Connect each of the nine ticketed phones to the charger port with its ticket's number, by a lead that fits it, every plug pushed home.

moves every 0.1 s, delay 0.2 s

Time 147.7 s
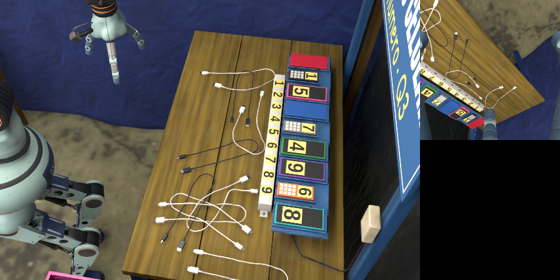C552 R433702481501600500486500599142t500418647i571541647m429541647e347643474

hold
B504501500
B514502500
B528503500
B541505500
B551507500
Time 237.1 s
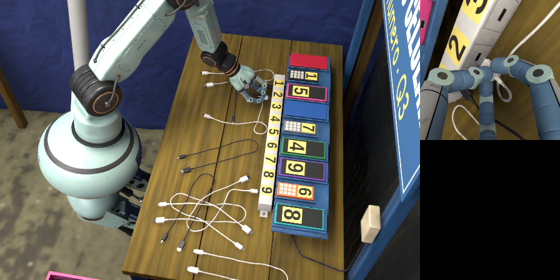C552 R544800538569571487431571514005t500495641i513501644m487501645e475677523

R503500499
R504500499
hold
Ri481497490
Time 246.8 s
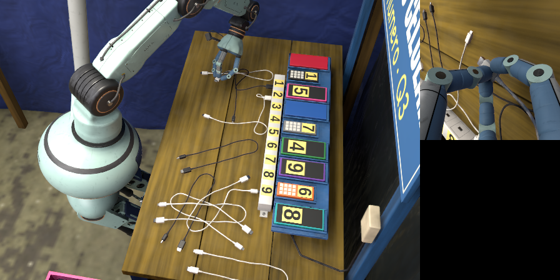C552 R506788551468570436531571563006t500494641i514501644m487501644e477695540

R511505487500472500500
R511504488500473500500
R511504487500473500500i482497492
R511504487500472500500
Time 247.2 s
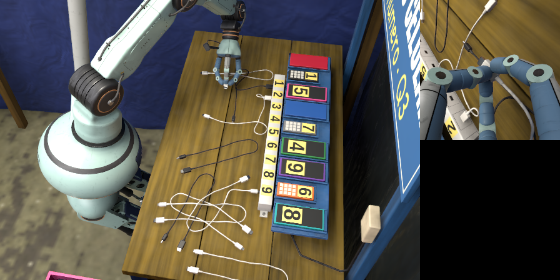C552 R513791544500570429499571570006t500494641i514501644m487501644e473689540

R511504487500473499500i482497491
R512504486500473499500
R512504486500473500500
R512504485500472500500t500501500
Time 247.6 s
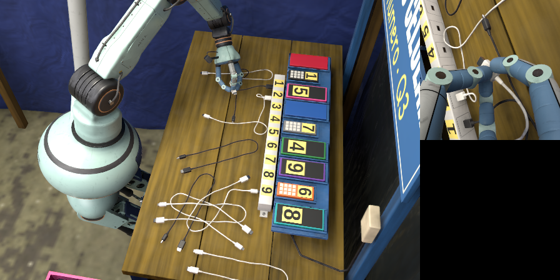C552 R519792538530570435471572563006t500494640i513501644m487501644e469681537

R513504485500472500500
R514505484500473500500
R514505485500474500500
R514505485500474500500
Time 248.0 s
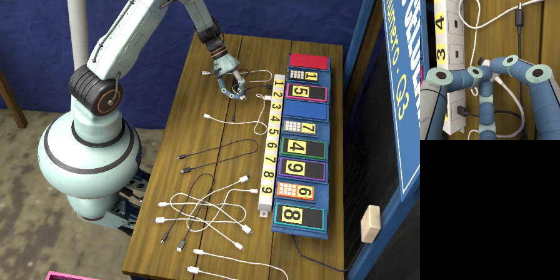C552 R525795532553570452448572546006t500494641i513501644m487501644e467675531

R515505486501475500500
R516506488501478500500
R516506490500480499500
R517507492500482499500
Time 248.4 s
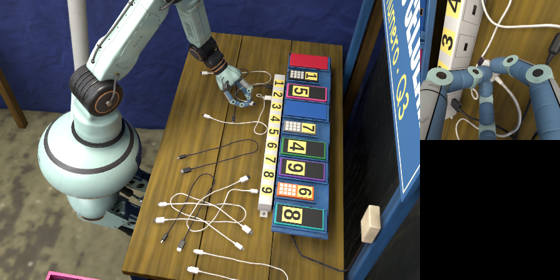C552 R531797527565570471435571528006t500494641i513501644m487501644e470672522

R516507494500487500500i482498490
R514506495500491500500
R509504498
Ri482498491
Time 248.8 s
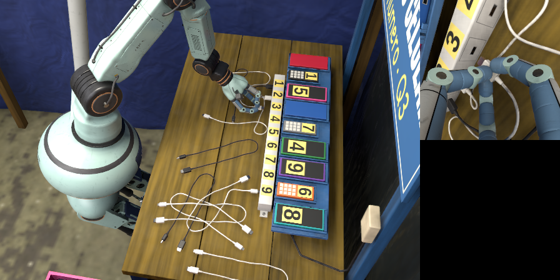C552 R538800524570570485431572513005t500494641i513501644m486501644e474673517

Rm517498492
hold
hold
R503500499501499501500
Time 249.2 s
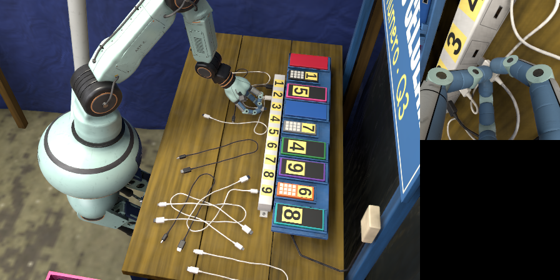C552 R539800524570570486432572513005t500494641i513501644m486501644e475674517

R507501499
R507501499501499501500
R506501500
R505500500500500501500
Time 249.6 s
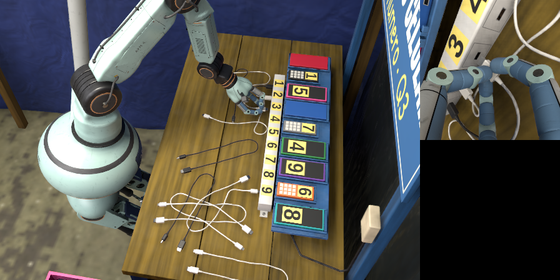C552 R541801524570571487430571513005t500494641i513501644m486501644e476674515

R503500499
R503500499
R503500499
R503500500
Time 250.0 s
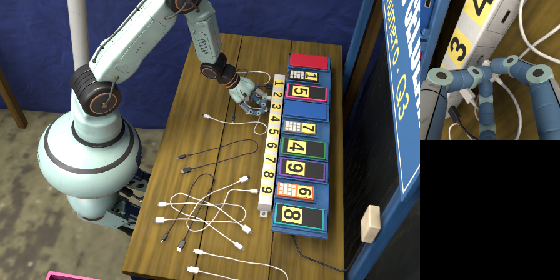C552 R542801524569571487430570513005t500495641i513501644m486502644e476674515

hold
Rm517497491
hold
hold
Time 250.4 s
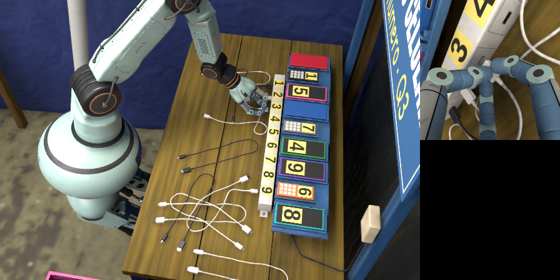C552 R543801524569571487430570513005t500495641i513502644m486502644e476674515

R500501500
R498501500
hold
R500500500m518498491
R502500500
R503500500
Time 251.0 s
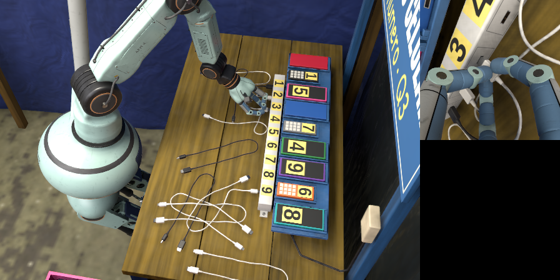C552 R542801524569571487430570513005t500495641i513502644m486502644e476674515

hold
hold
R503500500t500502499i479496488m520496489
R504500500t500503498i477495487m522495488
R505500499t500503498i477494486m522495487
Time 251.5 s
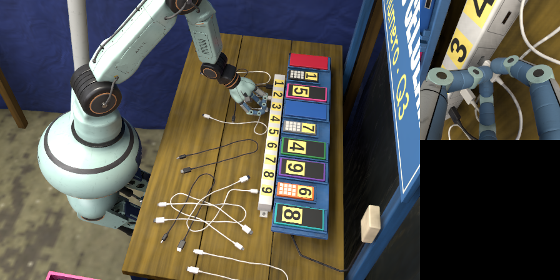C552 R543801524569571487430570513005t500495640i513502644m486502644e476674515

R506501499
R507501499
R508501499t500502499
R508501499
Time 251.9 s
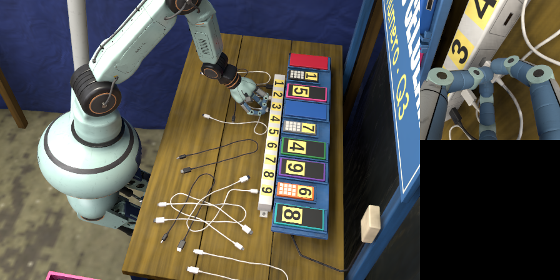C552 R543801523569571487430570513004t500496640i513502644m487502644e477674515

R509501499t500501500m523494487
hold
Rt500502499i479492488m521492488
hold
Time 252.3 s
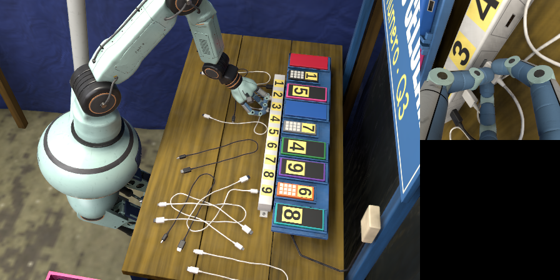C552 R544801523569572487430570513004t500497639i513503644m487503644e477674514

hold
R507501499t500504498i477491486m523492486
R508501499t500505497i476491485m524491485
R508501499
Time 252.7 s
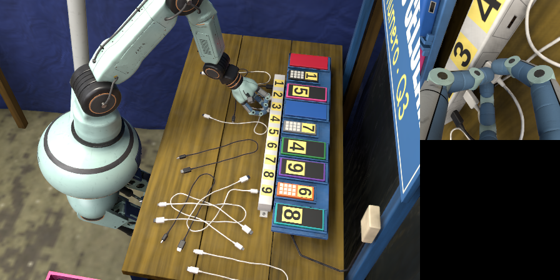C552 R545801523569572487430570513004t500497639i513503644m487503644e477675514

R508501499
Ri476491484m525491484
hold
hold
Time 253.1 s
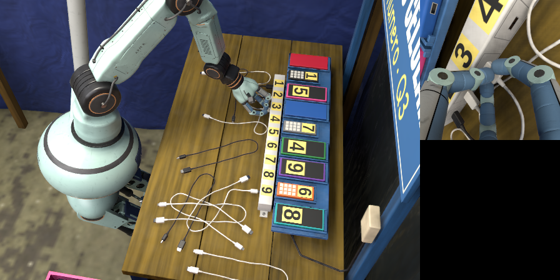C552 R545800523569572487430570513003t500497639i513503644m487503644e477674514

R503501500t500502499i487495494m513495494
R499500500t500500501i499500500m501500500
R499500500t500499500i501501500m499501500
R499500500i500501500m500501500
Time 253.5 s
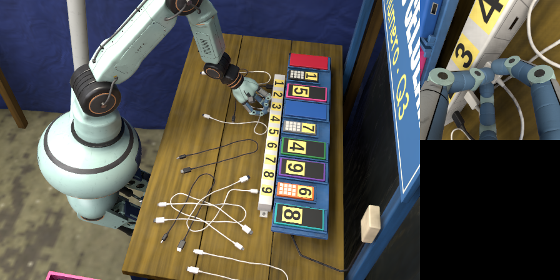C552 R545800523569571487430570513005t500497639i514503644m486502644e477674514

R497498501t500498500i500501500
R495496501t500499500i499500500
R492492501500501500500t500496500i503503499m497503499
R489489502501503499500
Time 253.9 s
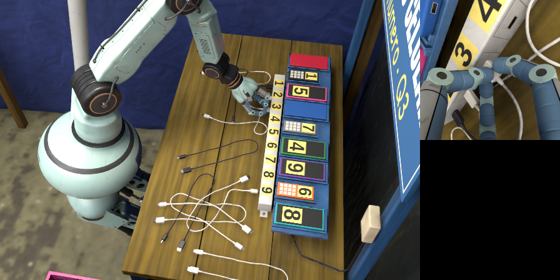C552 R544799523569571487430570513008t500495639i515504645m485503645e476673514

R487489504501509497500t500493502i503503500m497503500
R487492504500515496500t500490505i502504502m498504502
R487493505500520495500t500489505i502504502m499504502
R486494504499525494500t500491505i502504502m499504502
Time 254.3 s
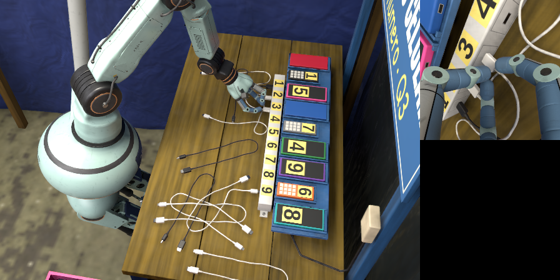C552 R539795524570569482433572520016t500490640i518506644m482506644e472671517

R485495504499527494500t500494503
R486496504500527495500t500496502m499502501
R488497504500527497500
R489498503501527498500
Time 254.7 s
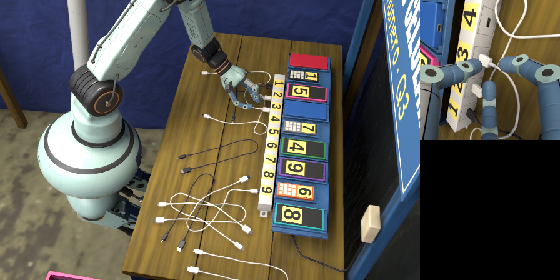C552 R532792526562563454454577544027t500479646i520511646m481511646e470674527

R490499502502527498500
R491499502502527499500
R491499502503527501500
R490499502504527502500
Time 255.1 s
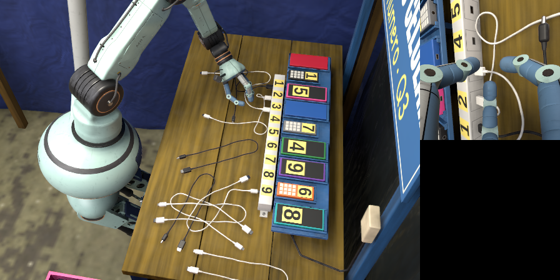C552 R527792526540563434478577560028t500478647i520511646m481511647e471679532

R490500501504527503500
R491501500504526504500
R491502499503524505500
R492503498503520505500
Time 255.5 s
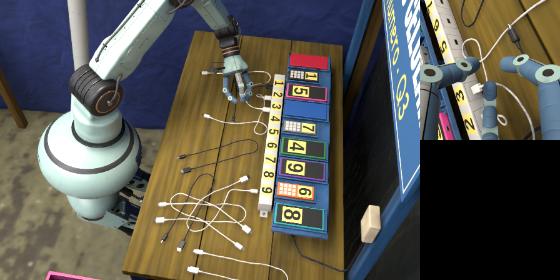C552 R522792527513568428499573569028t500478647i520511646m481511647e475684532

R493506496502514504500
R495507495500508503500
R497505496
R499502498500501501500
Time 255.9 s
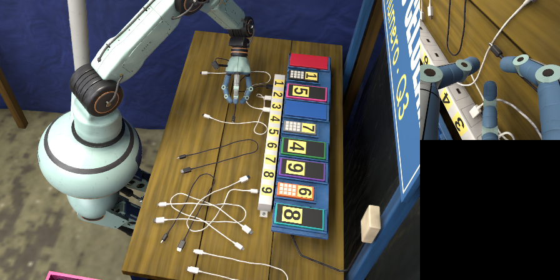C552 R518794526490571430512571570028t500478647i520511646m481511647e479688530

hold
R500500500
R500501500i500501500m501500500
R500506494t500504499i496498499m505497498
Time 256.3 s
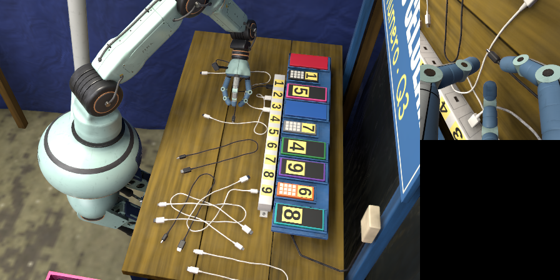C552 R517794525487570430513571569028t500478647i520511646m481511647e480688530

R499511488500501500500t500502500i498499500m501499500
R499513487t500503499i497498499m504498499
R500513488500501500500t500499501i500500501m499501501
R499512490
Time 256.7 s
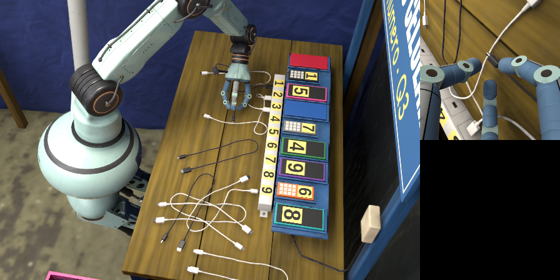C552 R517798521487570430513571569023t500480646i517510646m483510646e481689529

R499511492
R499508493m499500500
R500505495
R500503498
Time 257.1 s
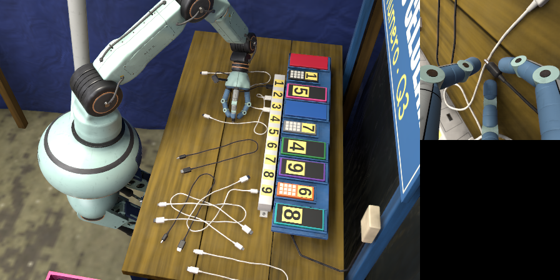C552 R517803517486570430514571569024t500479647i518510647m483510646e483691528

hold
Ri501503500m499502501
Ri501504501m498503502
Rt500506500i496500501m503500502
R500502499m503500501
R500503499t500506499m504499500
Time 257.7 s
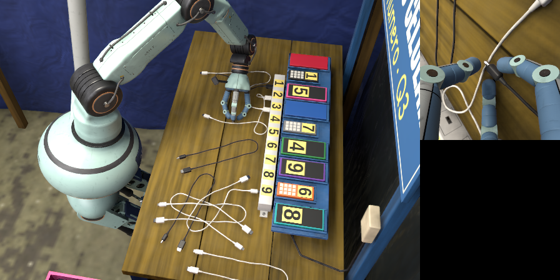C552 R517803517486570430514571569022t500480647i517508646m483508646e483691528

R499503500t500506499i495499500m505499500
R499503500t500505499i495499500m505500500
Rt500504500i498501500m502501500
Rt500501499i496501498m504501498
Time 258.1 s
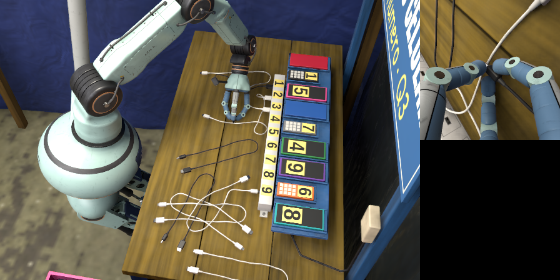C552 R517804517486570430514571569008t500489646i512504646m488504646e483692528

R500502499t500503497i492499496m508499496
Rt500505496i490498495m510498495
Rt500504498i491498496m509498496
hold
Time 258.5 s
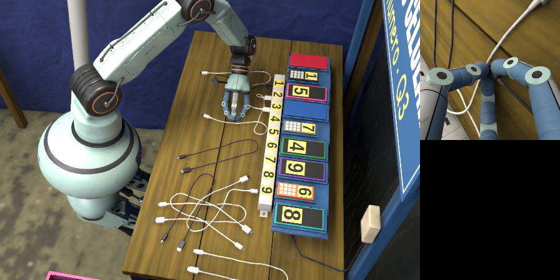C552 R517804517486570430514571569006t500491644i511503645m488503645e483692528

hold
R500494500t500505498i488497494m512497494
R500487500500499500500i487496494
R500480501500494500500i487496493m513496493
R501475503501489500500
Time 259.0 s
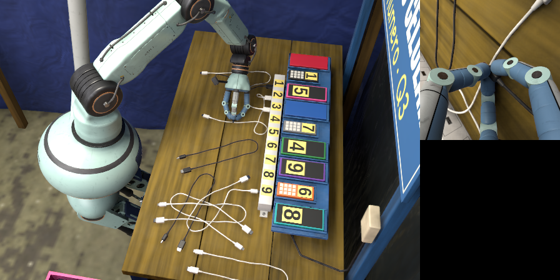C552 R517802517487570430513571569005t500492644i511503645m488503645e482690527

R504470506501483500500
R507468510501479500500
R512475516501476500500
R517484522502474500500i487496493
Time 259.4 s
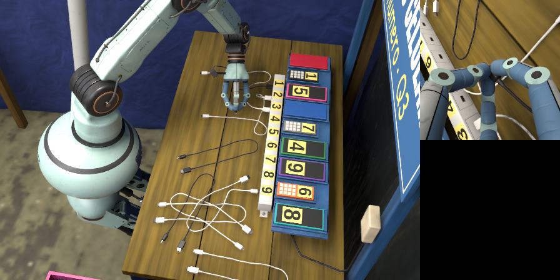C552 R520788520507572431493570571005t500492644i511503645m489503645e475679526

R520492524502474501500
R520496524501474501500
R520497524501474501500
R519497523502474500500
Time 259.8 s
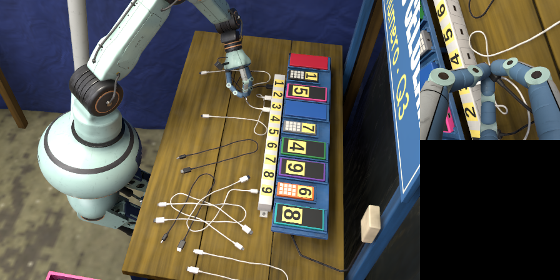C552 R529785531532573440465568564005t500492644i511503645m489503645e469674527

R520498523502474501500m514497493
R520498523502474501500
R521498524502473501500t500503498i486497493
R521498524501474501500
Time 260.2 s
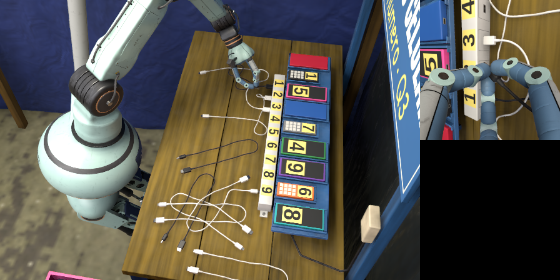C552 R539784541551575458442566547005t500492644i511503645m489504645e467672526

R524498525501474501500
R526499524502475501500
R527503519502478501500
R526508512501483501500
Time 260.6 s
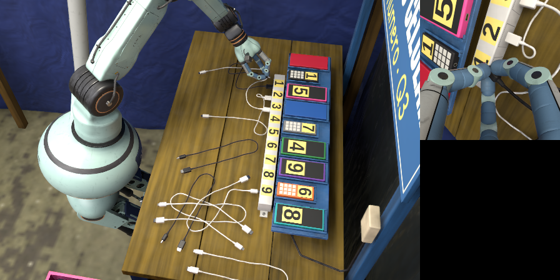C552 R548783551561576478428565525005t500492644i511503645m489504645e468671524

R524510505501489501500
R518509500501494500500
R510505498500497500500
R503502499500499500500
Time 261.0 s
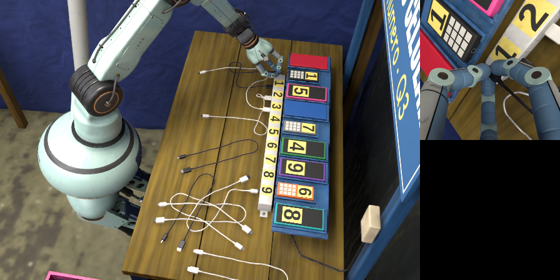C552 R558787555563577490424563512005t500492644i511503645m489504645e473675523

hold
hold
R501499499500501497500
R502498498500502494500
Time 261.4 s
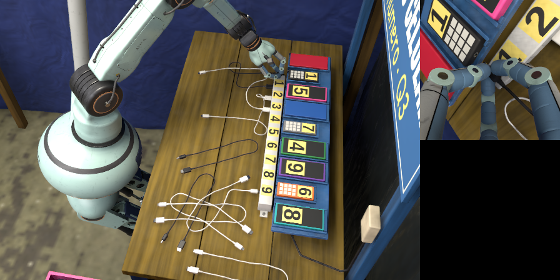C552 R559787554563577491424564511005t500492644i511503645m489504645e473676523

R502499498500502494500t500502499
R501499498500501495500
R501499499500501495500m515497493
R502499500500501496500
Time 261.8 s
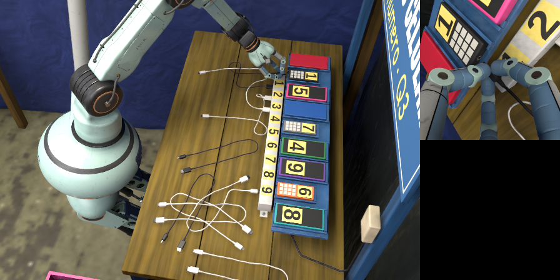C552 R560786554569572489429569513005t500492644i511503645m489504645e473676524

R501499500500501498500
Ri485497493
Ri485497492
hold
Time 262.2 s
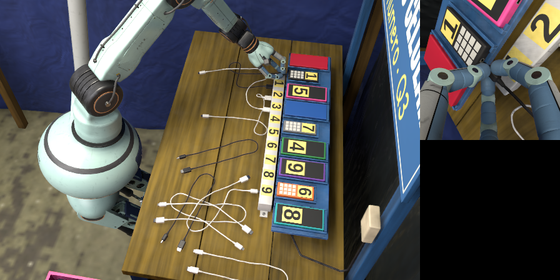C552 R560786553571569488432572514005t500492644i511504645m489504645e473676524

R500500499
R501500498500498504500m515497492
R502499497500497507500
R503498498500498505500
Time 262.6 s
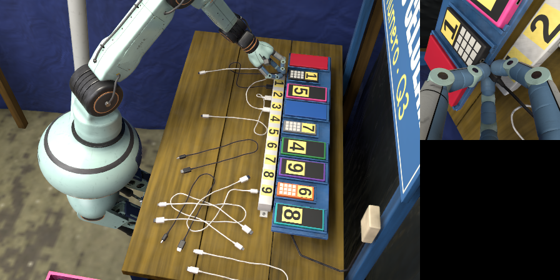C552 R560786553570571489430570513005t500492644i511504645m489504645e473676523

R504499499
R504500500
R504500499
hold
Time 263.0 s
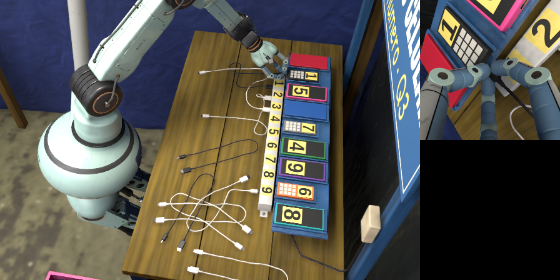C552 R562786553567574490427567512005t500492644i511504645m489504645e474676522

Ri485498492
hold
hold
R501501500i484496491m516497491
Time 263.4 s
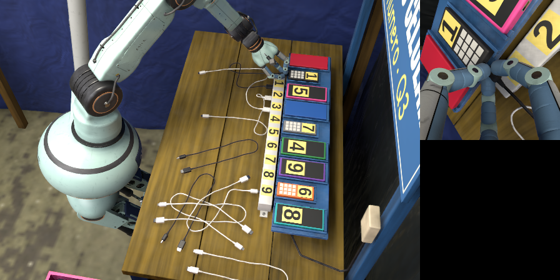C552 R562785552567574490427567512005t500492644i511504645m489504645e474676522

R502501500
R503500500
R503500499i484496492
hold
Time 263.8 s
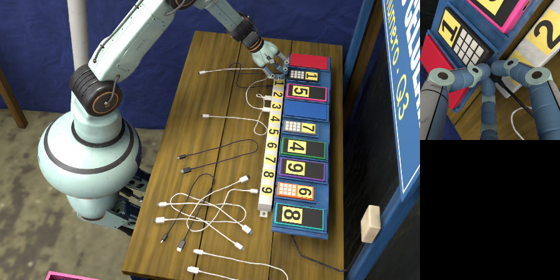C552 R562785553566574490427567512004t500492644i511504645m489504645e474676522

R503501500
Rm516496492
Rt500501500
R502500499i483496491
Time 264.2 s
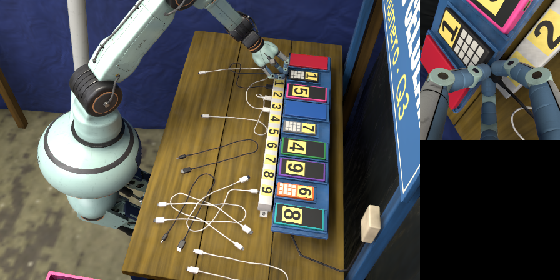C552 R563786553566574490427567512004t500493644i511504645m489504645e474676522

hold
R502500499
R503500499
R503500499
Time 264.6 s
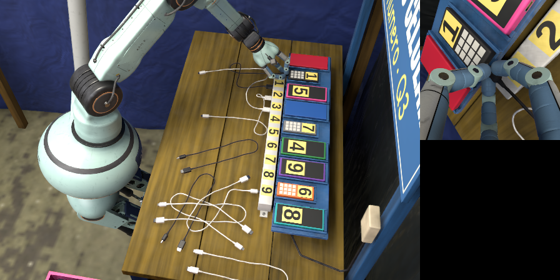C552 R563786553566574490427567512004t500493644i511504645m489504645e475676522

hold
hold
R503499498
hold
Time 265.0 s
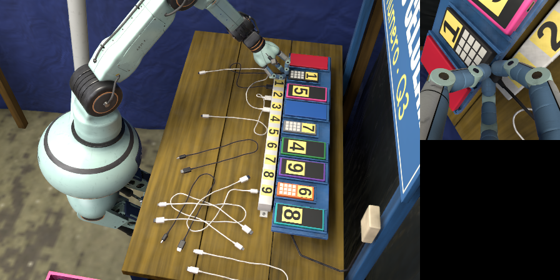C552 R563786553566574490427567512004t500493644i511504645m489504645e475676522

R503499498
R504499498m517496491
Rt500505497i487494493m514494493
R503500498
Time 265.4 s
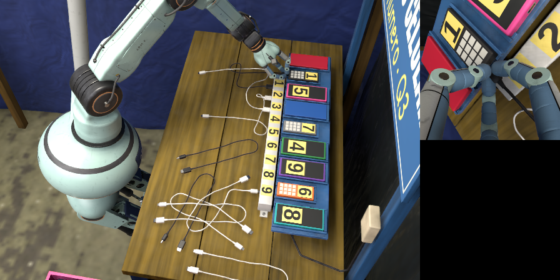C552 R564785552566574490427567512004t500493644i510505645m489505645e475676522

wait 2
R503500497
Ri486494492
R503500497
R504500497t500502499
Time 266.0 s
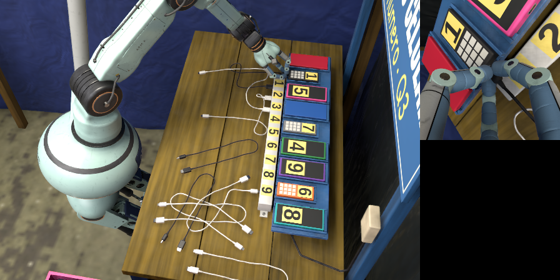C552 R564785552566574491427567512003t500495643i510505645m488505645e475676522

hold
R503500497
Rt500501499m515494492
hold
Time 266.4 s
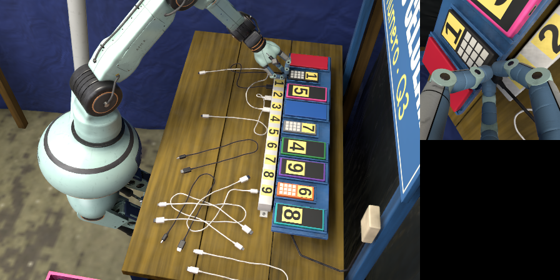C552 R564785552566574491427567512003t500495643i510505645m488505645e475676521

Rt500503498i484493490m518492490
R504501497t500507496i480490487m522490486
R505501496i479490486m523490485
R505501496
R506501496500501500500t500505497m522490486
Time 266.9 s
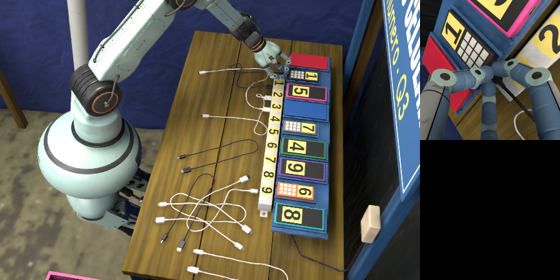C552 R564785552566574491427567512001t500497642i510504645m488505645e475676521

Ri479491486
Rt500504497
hold
Rt500504498m523490486
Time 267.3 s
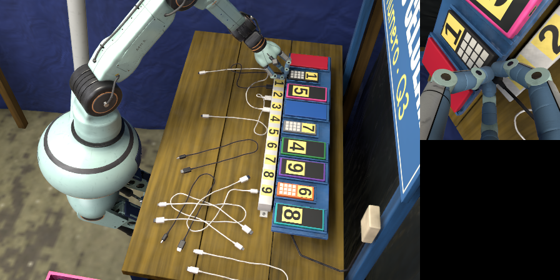C552 R564785552566575491426567512001t500497641i510505645m488506645e475676521

R505501497t500503498i483493490m518492490
R502501498t500501499i494498497m506497497
R499500500t500499500i501500500m499500500
R499500500t500497500i503502500m498502500
R499500500t500499500i500500499m500501500
R498498500t500498500i501501500m499501500
